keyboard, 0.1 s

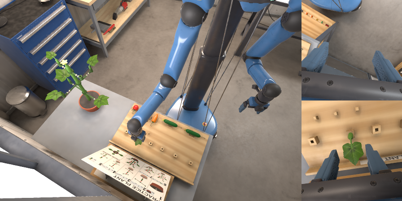R -95 1042 319, 2 100 3, 89 0 -45, 57. L 588 934 450, 0 100 0, 99 0 -11, 94. Base. Camera 1158, -2 87 49, 100 2 0

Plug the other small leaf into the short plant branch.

R> a1 f8 w1
